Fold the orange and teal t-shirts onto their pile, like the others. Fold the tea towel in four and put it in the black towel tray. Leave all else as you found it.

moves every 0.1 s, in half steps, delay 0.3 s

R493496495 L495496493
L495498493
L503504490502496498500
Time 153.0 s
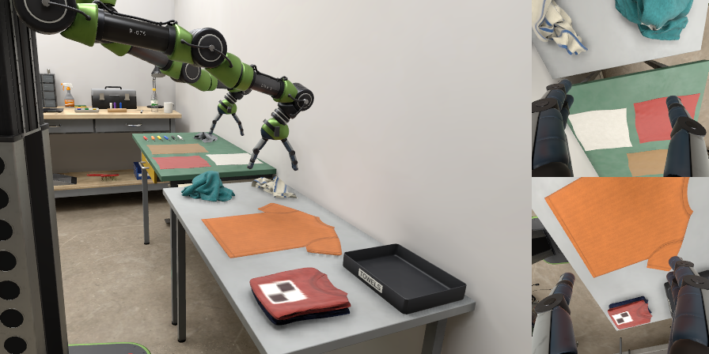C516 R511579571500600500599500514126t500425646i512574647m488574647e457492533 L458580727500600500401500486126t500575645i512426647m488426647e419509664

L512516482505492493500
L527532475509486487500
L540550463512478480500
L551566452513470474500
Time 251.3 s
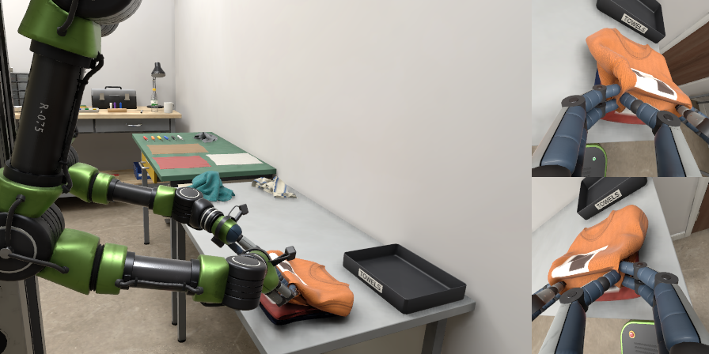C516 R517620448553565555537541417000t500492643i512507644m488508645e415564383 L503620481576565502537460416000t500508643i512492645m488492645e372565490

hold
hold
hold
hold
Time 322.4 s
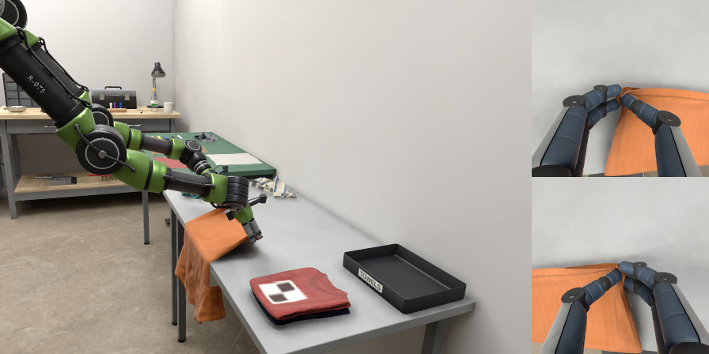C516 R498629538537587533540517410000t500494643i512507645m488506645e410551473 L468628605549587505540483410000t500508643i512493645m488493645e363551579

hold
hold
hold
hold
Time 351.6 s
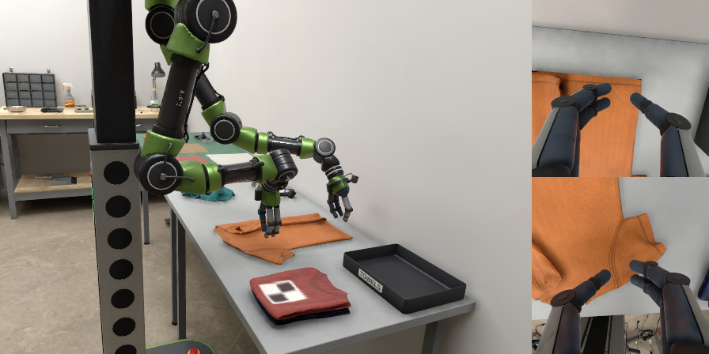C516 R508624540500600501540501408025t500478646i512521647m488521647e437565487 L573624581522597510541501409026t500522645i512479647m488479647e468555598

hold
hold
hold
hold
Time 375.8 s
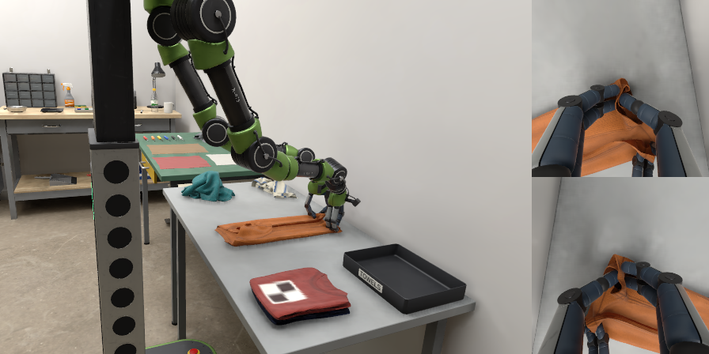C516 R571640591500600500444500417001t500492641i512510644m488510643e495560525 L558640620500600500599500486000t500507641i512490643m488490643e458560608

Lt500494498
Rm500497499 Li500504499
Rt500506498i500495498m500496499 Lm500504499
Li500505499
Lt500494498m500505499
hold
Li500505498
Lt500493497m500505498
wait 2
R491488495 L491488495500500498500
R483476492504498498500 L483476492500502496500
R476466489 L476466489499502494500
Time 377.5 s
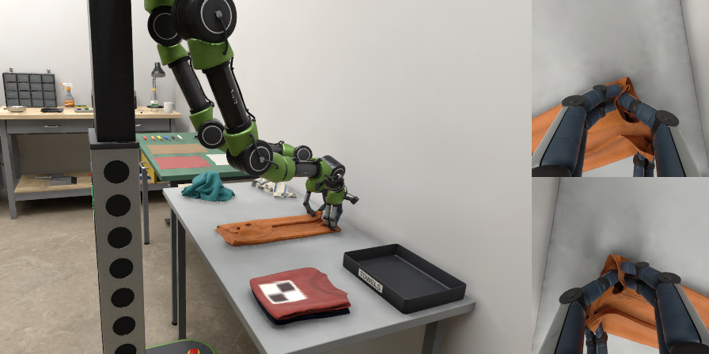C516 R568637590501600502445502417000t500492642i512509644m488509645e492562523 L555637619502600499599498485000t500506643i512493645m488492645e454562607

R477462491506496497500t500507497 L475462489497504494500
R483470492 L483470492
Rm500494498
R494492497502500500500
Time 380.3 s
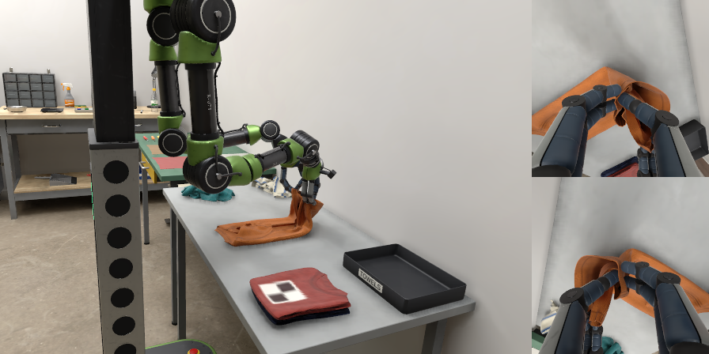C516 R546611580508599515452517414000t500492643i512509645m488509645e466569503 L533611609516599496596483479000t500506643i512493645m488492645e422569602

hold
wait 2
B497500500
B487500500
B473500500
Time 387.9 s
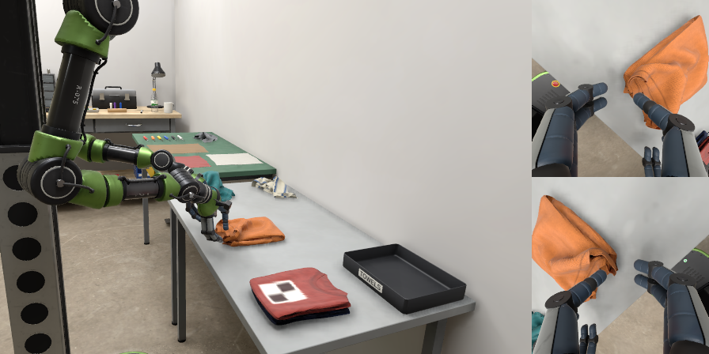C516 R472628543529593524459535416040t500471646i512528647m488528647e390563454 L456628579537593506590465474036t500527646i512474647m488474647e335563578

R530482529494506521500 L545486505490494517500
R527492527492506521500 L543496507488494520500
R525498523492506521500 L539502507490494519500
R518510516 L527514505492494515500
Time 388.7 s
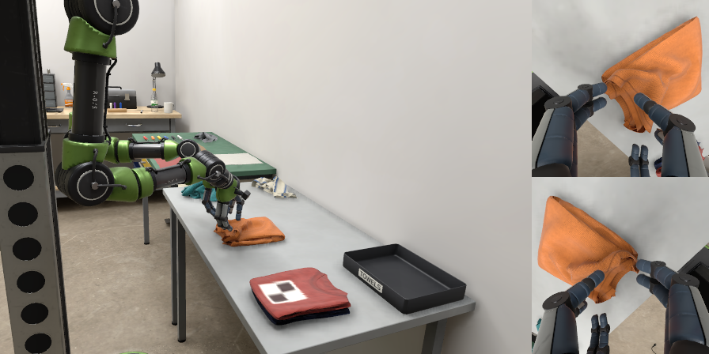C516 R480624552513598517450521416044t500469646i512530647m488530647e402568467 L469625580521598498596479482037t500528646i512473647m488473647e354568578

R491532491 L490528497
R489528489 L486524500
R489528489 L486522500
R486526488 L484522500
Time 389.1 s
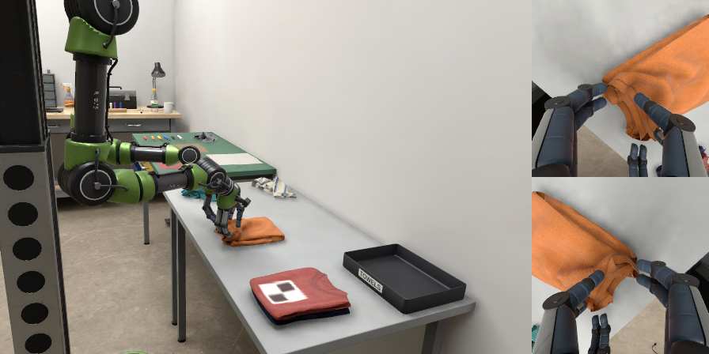C516 R480629552512598516449520416044t500469646i512530647m488530647e403568468 L469631580520598498596480482037t500528646i512473647m488473647e355569578

R487524490 L484518498
R489516491 L488514499
hold
hold
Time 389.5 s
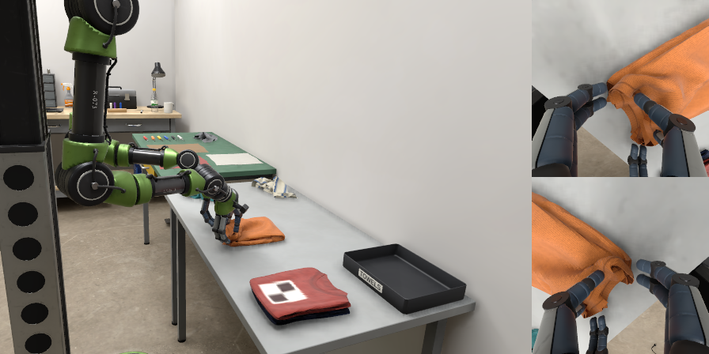C516 R478634550512598516449520417044t500469646i512530647m488530647e402568467 L467634580520598498596480482037t500528646i512473647m488473647e354568578

hold
hold
R498504498 L498504498
R498510498 L498508498
R498514500 L498512498
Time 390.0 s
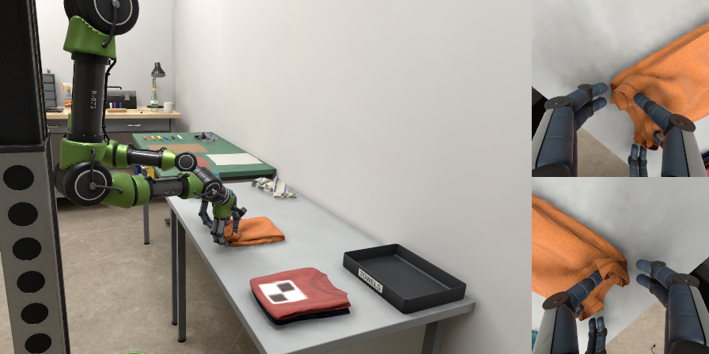C516 R477636550512598516449520416044t500469646i512530647m488530647e401568466 L466636580520598498596480482037t500528646i512473647m488473647e353568578

R500514500t500503500i500497500m500497500 L500512500t500497500i500503500m500503500
R500510502t500504499 L502510500t500496499m500503499
R502506504t500503500i500497500m500497500 L504506500t500497500i500503500m500503500
R503502508t500502500m500499500 L504504498t500498500m500502500
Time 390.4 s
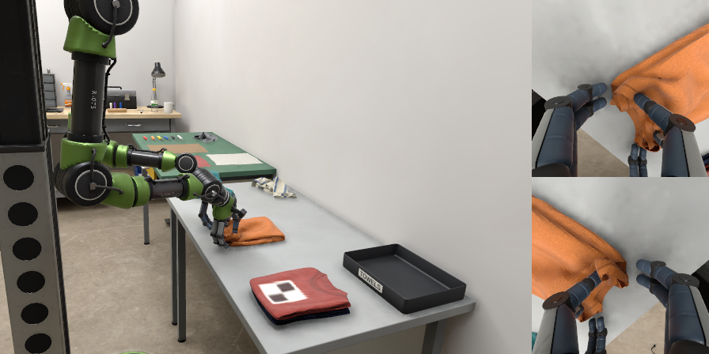C516 R477637550512598516449520417044t500469646i512530647m488530647e401568467 L466637580520598498596480482037t500528646i512474647m488474647e353568578

R503500508t500505499i500496499m500496499 L506502497t500494499i500504499m500504499
R503500508t500505500i500495500m500495500 L506500497t500495500i500505500m500505500
R503502508t500504500 L508500497t500497500i500502500m500502500
R503502508t500504501i500496501m500496501 L508500497t500493498i500506499m500506499
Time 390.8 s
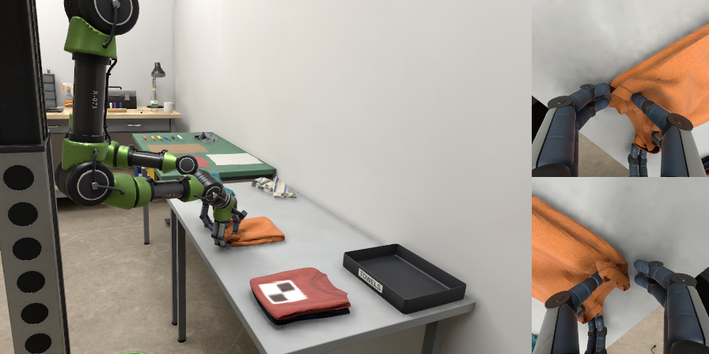C516 R478638550512598516449520417037t500473645i512527647m488527647e402568467 L466638580520598498596480482030t500524645i512477646m488477646e354568578

R503502508t500504500i500495500m500495500 L508500497t500488495i500510497m500510497
R505500507t500505500i500495500m500495500 L508500499t500489496
R505498507t500505500i500494500m500494500 L506500499t500492497i500507498m500507498
R503498508t500505500i500495500m500495500 L504498500t500496499i500505499m500504499
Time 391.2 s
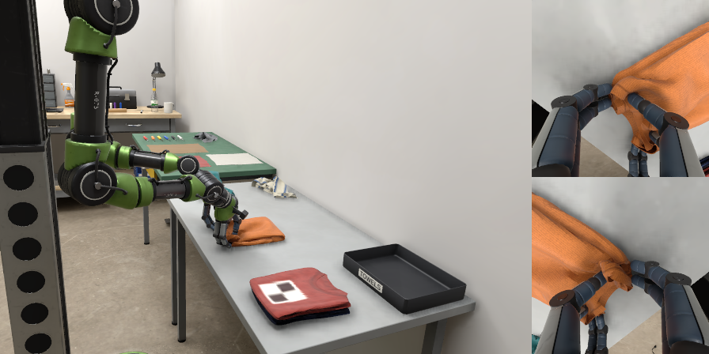C516 R479639552512598516449520416026t500478645i512522647m488522647e403568468 L468639579520598498596480482018t500517644i512482646m488482646e355569578

Rt500505500i500495500m500495500 Lt500497500m500504500
Rt500501500i500498500m500498500 L500498498t500497500i500504500
Rt500506498i500495498m500495498 Lt500496499m500503499
Rt500510496i500491497m500491497 Lt500496499i500505499m500504499
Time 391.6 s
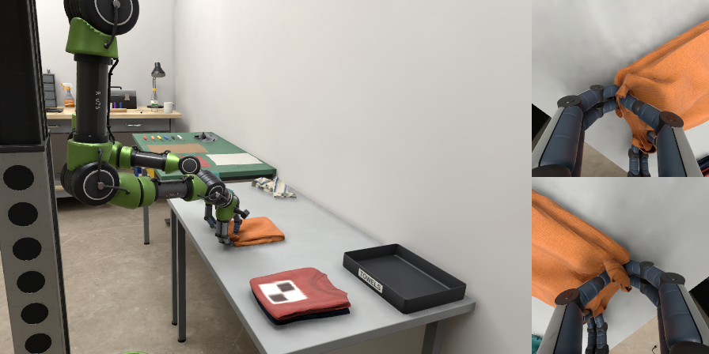C516 R479639553512598516449520417014t500484645i512515647m488516647e404569469 L469639579520598498596480482001t500508641i512490644m488490643e357569578

R500498500t500512495i500490496m500490496 Lt500495499
Rt500509496 L498498500m500504499
Rt500508497i500494498m500494498 Li500505498m500505498
Lt500495498i500506498
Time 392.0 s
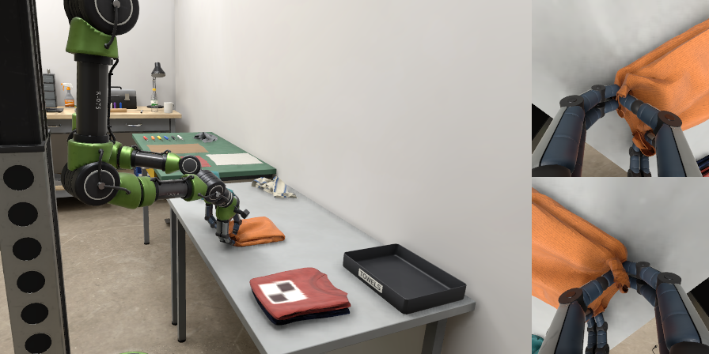C516 R479639553512598516449520417001t500491643i512509645m488510645e404569469 L469639579520598498596480482000t500507642i512491645m488491644e357569578

R498498498
Ri500494498m500493498 Lt500494498
Lm500506498
hold
Rt500509496 Li500506498
Ri500493497m500493497
Lm500506498
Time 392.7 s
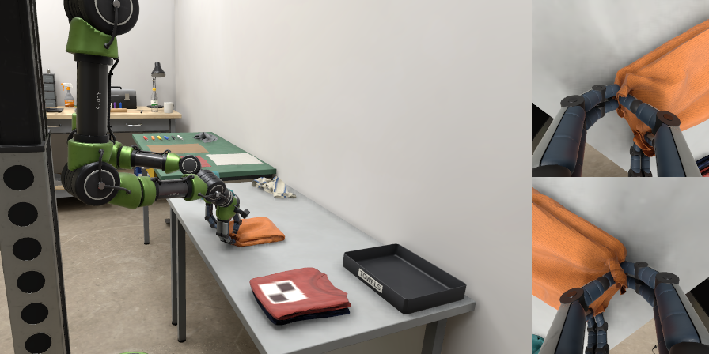C516 R480638553512598516449520417000t500491644i512508645m488509645e404569469 L469638579520598498596480482000t500507643i512491645m488492645e357569578

hold
hold
R500486500 L500486500t500493497i500507497
R500472500 L502472500m500506498
R502460500 L502460500
R502458500 L502456500
R500466500 L500466500m500506498
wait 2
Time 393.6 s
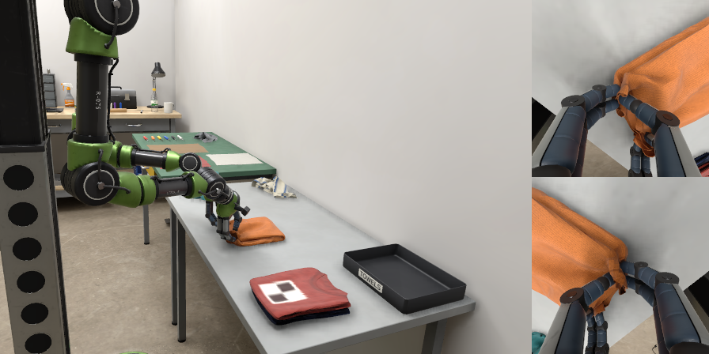C516 R480635553512598516449520416000t500491644i512508645m488509645e404569469 L469635579520598498596480482000t500507643i512492645m488492645e356569578

Lm500506498
hold
hold
hold
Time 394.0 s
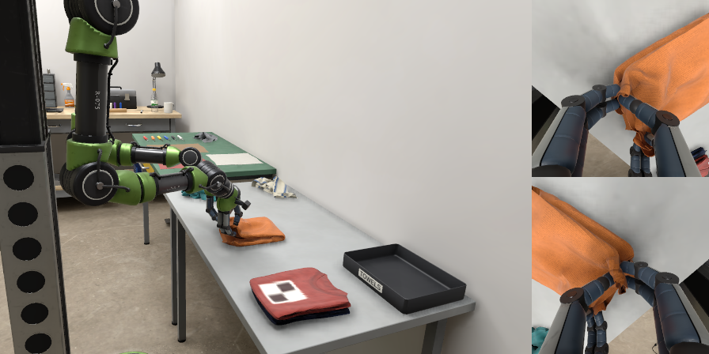C516 R480631553512598516449520417000t500491644i512508645m488509645e404569469 L469631580520598498596480482000t500506643i512492645m488493645e356569578

R500506500497498504500 L498502498
R500514500491498509500 L498506498
R500520502488496514500 L498510498
R498522502486496516500 L498512498
R498522502486496518500 L498512498
R498522500486496516500i500494498 L498512498
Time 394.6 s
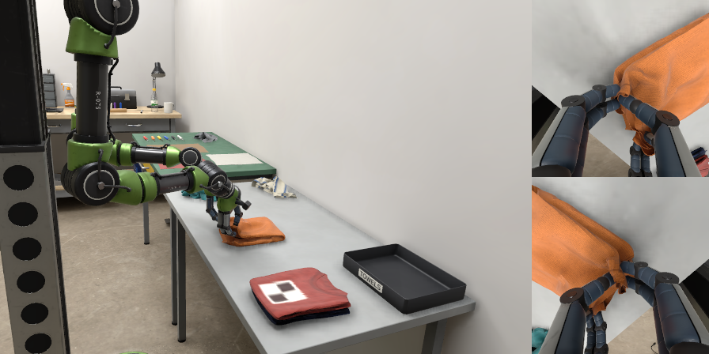C516 R480632553510598515449518416000t500491644i512508645m488509645e405569470 L469632579520598498596480482000t500506643i512492645m488493645e356569578

R498516498489498511500t500505498i500497499m500496498
R495510495t500497500i500503500m500503500
R495504493t500492502i500508501m500507501
R495500493t500492502m500507501
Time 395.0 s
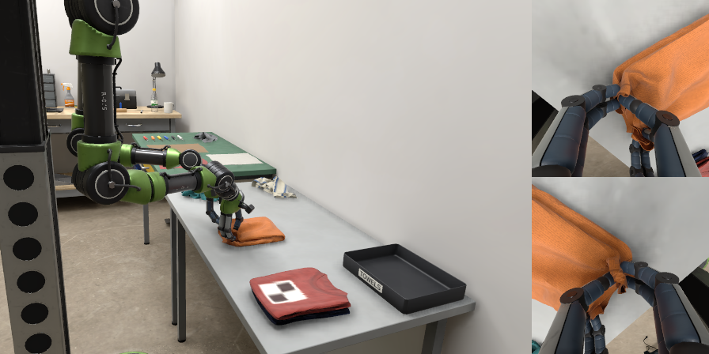C516 R480636554501600508450507414000t500491643i512508645m488509645e409569474 L469634579520598498596480482000t500506643i512492645m488493645e356569578

R495498493t500490502i500508501m500508501
R495498493t500494501
R495498493t500494500i500506500m500505500
R495498493m500504500
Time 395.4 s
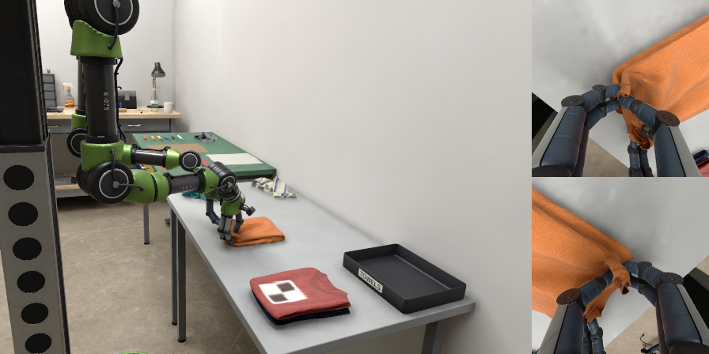C516 R479637553498600505450503414012t500485645i512514646m488514646e410569475 L469634579520598498596480482000t500506643i512492645m488493645e356569578

R495498493t500496500i500505500m500505500
R493500491t500496500i500504500m500504500
Rt500496500i500504500m500504500
R495500493
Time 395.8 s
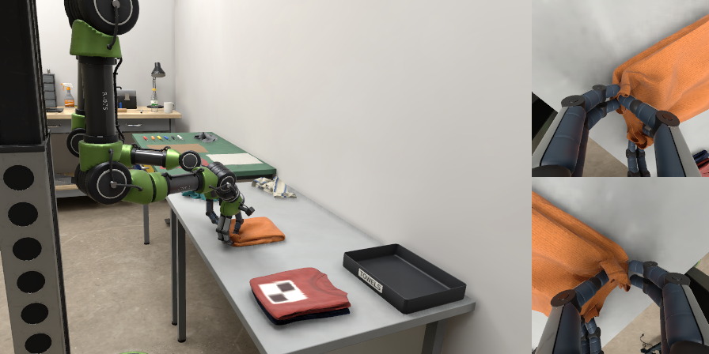C516 R479637552498600505450503414025t500478645i512521646m488521646e409569475 L469634579520598498596480482000t500506643i512492645m488493645e356569578

R497502494
R498506496
hold
hold
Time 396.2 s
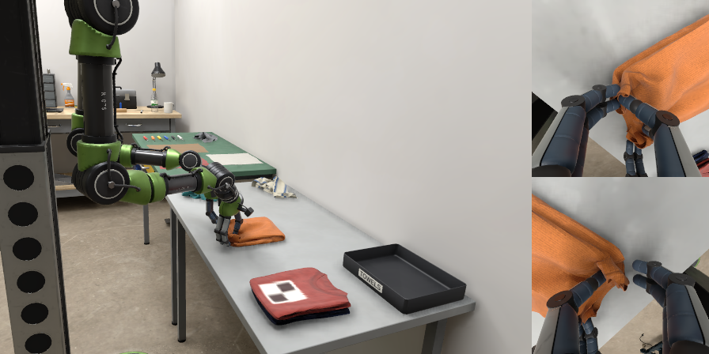C516 R478637551498600505450503414034t500474646i512525646m488525647e408569474 L469634579520598498596480482000t500506643i512492645m488493645e356569578

hold
hold
R498502500502500498500t500502500i500499500m500498500
R498506500502500496500t500506498i500496499m500495499
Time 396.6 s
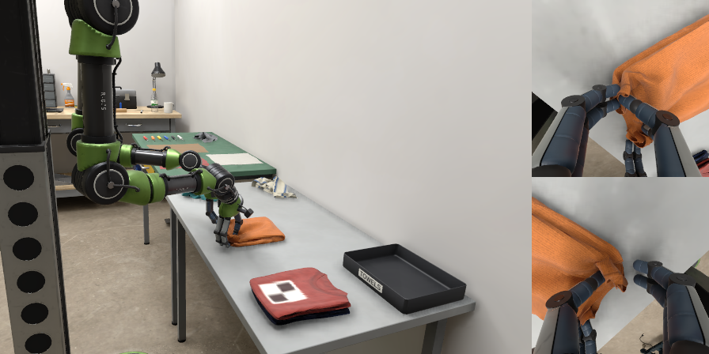C516 R478638550498600505450503414035t500473646i512526646m488526647e408569474 L469634579520598498596480482000t500506643i512492645m488493645e356569578

R498508500503500494500t500502500i500499500m500498500
R498508500503500492500t500499500m500501500
Rt500498501
Rt500498501m500501500
Rt500498501
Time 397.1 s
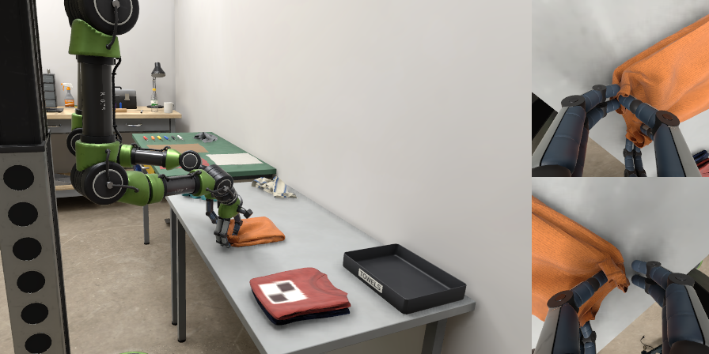C516 R478639551501600506450505414030t500476645i512524646m488523646e408569473 L469634579520598498596480482000t500506643i512492645m488493645e356569578

hold
Rt500497501
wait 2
R500504500t500499500
R500504502t500503500i500498500m500498500
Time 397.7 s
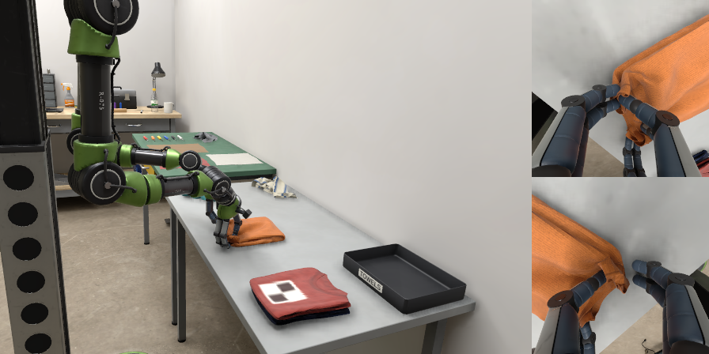C516 R478639551503600507450507414032t500475645i512524646m488524646e407569472 L469634579520598498596480482000t500506643i512492645m488493645e356569578

R502504504m500497500
R500504504t500502500m500498500
R500504504t500506498i500495499m500495499
R500504504t500504500i500496500m500496500
R502504504m500496500
R502504504i500497501m500496501
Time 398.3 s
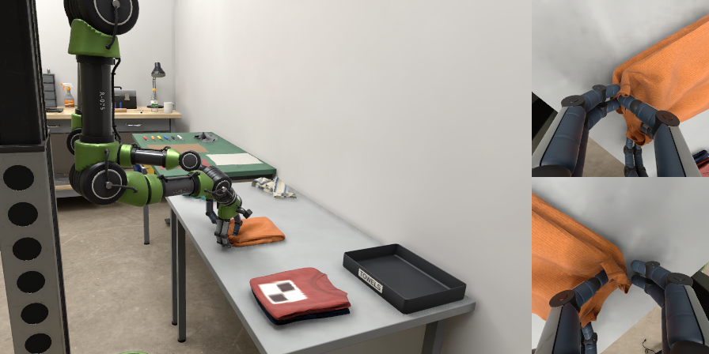C516 R479639551503600507450508414026t500479645i512522646m488522646e407569473 L469634579520598498596480482000t500506643i512492645m488493645e356569578

R500504504t500502501i500496500m500496500
R500504504t500502501i500496500m500495500
R500504504t500502501i500495500
R500504504t500499501i500499500m500499500
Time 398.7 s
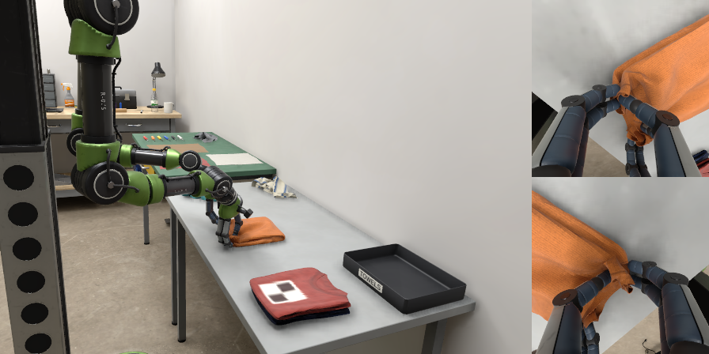C516 R479639552503600507450508414017t500483644i512518647m488517647e408569473 L469634579520598498596480482000t500506643i512492645m488493645e356569578

Rt500504498i500495498m500495498
Rt500509497i500492497m500491497
Rt500510497i500491497m500490497
R498504498
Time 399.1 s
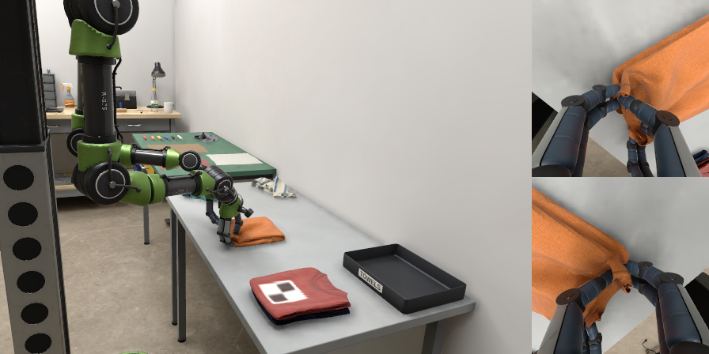C516 R480639553503600507450508414010t500486644i512514646m488514646e409569474 L469634579520598498596480482000t500506643i512492645m488493645e356569578

Rt500507497i500494498m500494498
R498504498
hold
hold
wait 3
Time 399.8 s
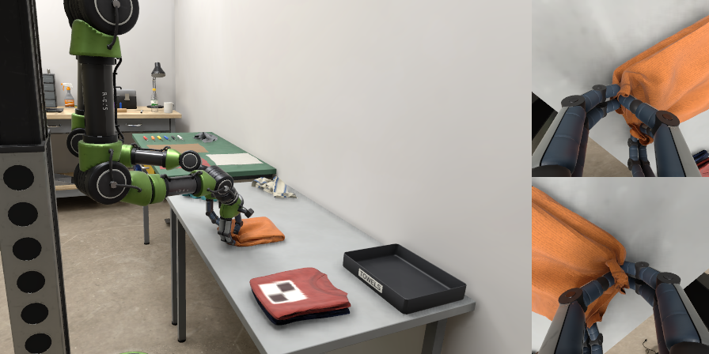C516 R480639554503600507450507414001t500491643i512509645m488508645e409569474 L469634579520598498596480482000t500506643i512492645m488493645e356569578

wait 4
R498490496
R498476496500500500500 L498496500
R502460498504502498500 L500486502
R504450502507502493500 L504472502
R506444503511502489500 L506462503
R508446503511500489500 L506458503
R506460501509500491500 L504468502
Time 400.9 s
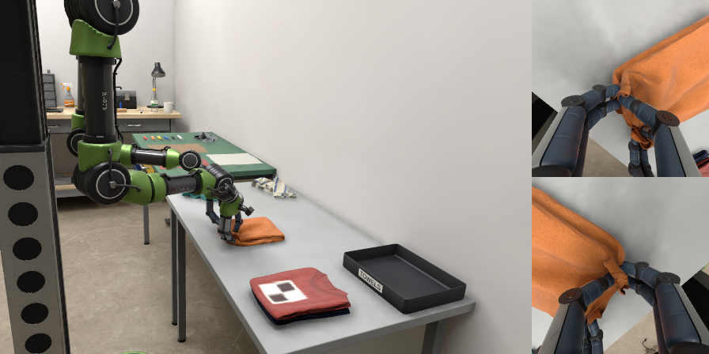C516 R480637553503600507450508414000t500491643i512508644m488508645e409569474 L469634579520598498596480482000t500506643i512492645m488493645e356569578

R504476500
hold
hold
R498498500
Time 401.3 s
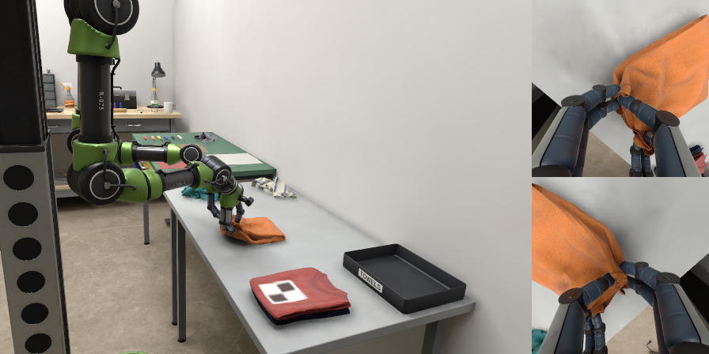C516 R481629554508599512450515415000t500491643i512508644m488508645e406569472 L470628580520598498596480482000t500506643i512492645m488493645e357569578

hold
R498494500 L500494500
R506472503 L506472503500502500500
R515444506502498500500 L513444507498504502500
R523420507 L519422510498506504500
